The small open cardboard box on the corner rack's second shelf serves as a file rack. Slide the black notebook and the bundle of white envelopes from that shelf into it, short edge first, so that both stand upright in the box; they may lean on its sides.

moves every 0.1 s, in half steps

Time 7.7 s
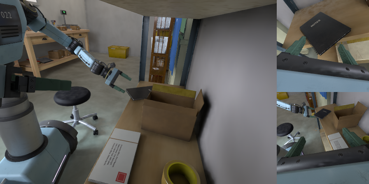C526 R453534322541539582591487460110e367553277 L488593456588546493467550420096e389545510

L481508503525518479500
L485510506525518479500
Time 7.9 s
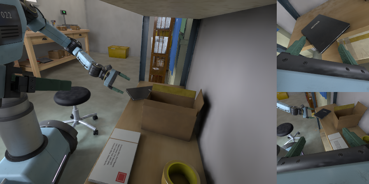C526 R453534322541539582591487460110e367553277 L486594457591540491466560427096e386546510

L488510507524518478500e470516500
L490508506524520478500e470516500
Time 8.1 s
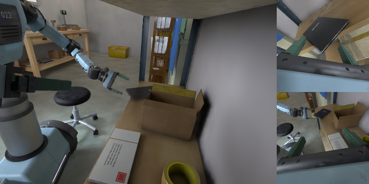C526 R453534322541539582591487460110e367553277 L485595457594533487467569436096e383548511

L490508508523520480500
L493508508523518480500
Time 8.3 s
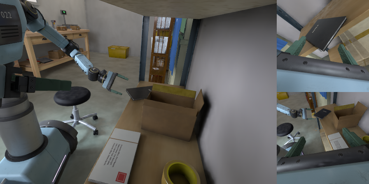C526 R453534322541539582591487460110e367553277 L484596458595527483468577445096e380549511

L495508507522518478500
L494508506521518479500
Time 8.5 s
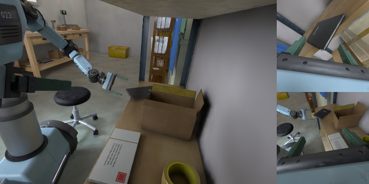C526 R453534322541539582591487460110e367553277 L483597459595521479471584454096e378550511

L495508507520518482500
L498508508520520482500
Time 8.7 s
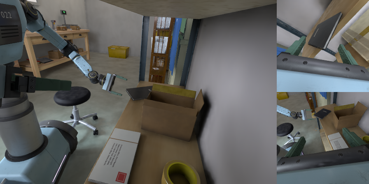C526 R453534322541539582591487460110e367553277 L483598460595517473474589462096e377551510

L498506508519520480500
L499506507519518480500
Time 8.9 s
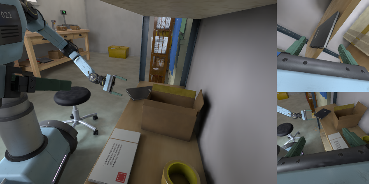C526 R453534322541539582591487460110e367553277 L483599461594512467478593470096e377551511

L500506509520518482500
L499508507520520482500
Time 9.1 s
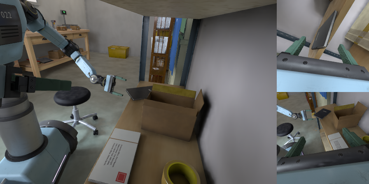C526 R453534322541539582591487460110e367553277 L483600462592508462483596479096e379549511

L500506509517518481500
L499506507517518481500
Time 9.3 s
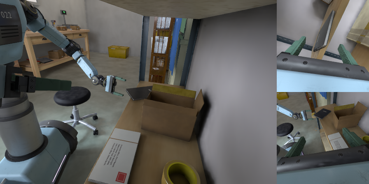C526 R453534322541539582591487460110e367553277 L483600463590504456489598486096e382548511

L499506507518520483500
L499508507516518484500
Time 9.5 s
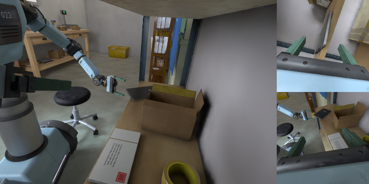C526 R453534322541539582591487460110e367553277 L482601463587502451493599492096e385547510

L500506504514514488500
L500504504511510491500
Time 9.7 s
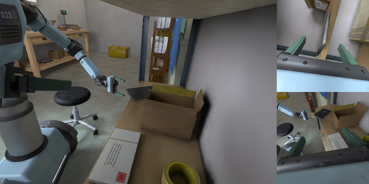C526 R453534322541539582591487460110e367553277 L482602464584501446498600498096e387547509

L500502504
hold
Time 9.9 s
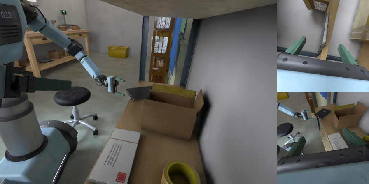C526 R453534322541539582591487460110e367553277 L482602464583500444500600500096e388547509

hold
hold
L510502492500500500460
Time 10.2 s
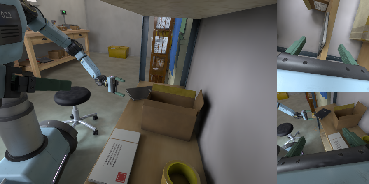C526 R453534322541539582591487460110e367553277 L483602464583500444500600500096e388547509

L521504484499500498460
L533504477500500500460
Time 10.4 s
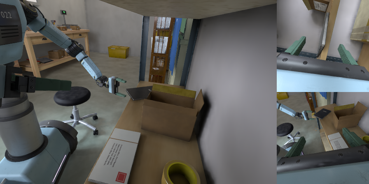C526 R453534322541539582591487460110e367553277 L485603462583500444500600500096e389548507

L538502474
L537502475
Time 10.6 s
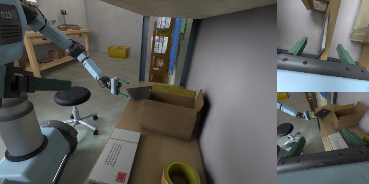C526 R453534322541539582591487460110e367553277 L490603459583500444500600500080e392549503

L531502478500498500460
L527502483500498500473
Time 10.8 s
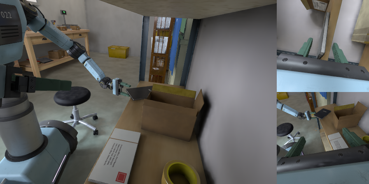C526 R453534322541539582591487460110e367553277 L493603457583500445500600500052e395550500

L522500486
L514498492
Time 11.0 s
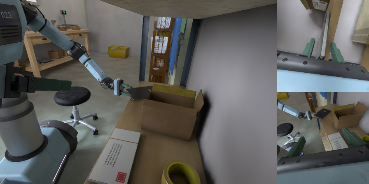C526 R453534322541539582591487460110e367553277 L495603455583500445500600500046e397550498

hold
hold
hold
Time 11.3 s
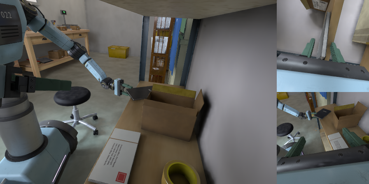C526 R453534322541539582591487460110e367553277 L496603455583500445500600500046e397550497

L500500500500500500460
L500500500500500500460
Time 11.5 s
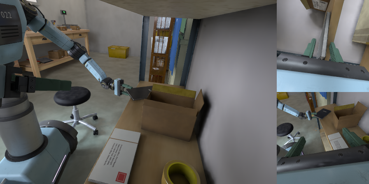C526 R453534322541539582591487460110e367553277 L496603455583500445500600500033e397550497

L500500500500500500460
hold
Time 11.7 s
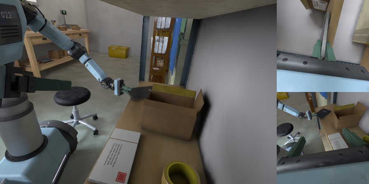C526 R453534322541539582591487460110e367553277 L496603455583500445500600500013e397550497

hold
hold
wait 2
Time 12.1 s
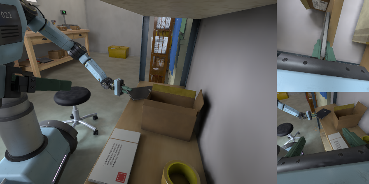C526 R453534322541539582591487460110e367553277 L496603455583500445500600500013e397550497

L496484500
L493464499498500501500
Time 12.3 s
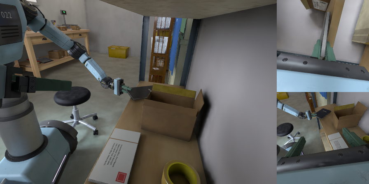C526 R453534322541539582591487460110e367553277 L495601455584501445498600500013e397550499

L492442490491500500500
L494430476480498502500
